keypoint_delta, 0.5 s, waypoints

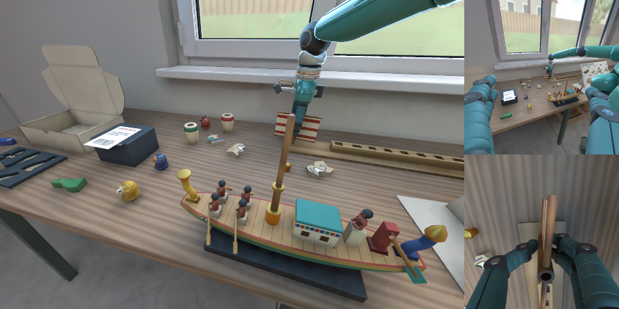R 195 234 500, 0 100 0, 31 0 95, 4, tips 0 -12 146, 12 10 147, -12 8 147. L -391 -140 -50, 63 11 77, 77 1 -64, 126, tips 0 75 145, 12 -74 147, -12 -74 147. Base. Head -20 33. Camera 293, 0 55 84, 100 0 0

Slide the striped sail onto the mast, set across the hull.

R495418485502500507497500499t500507498i500495498m500496498 L500500500500500500500500500 B500500500
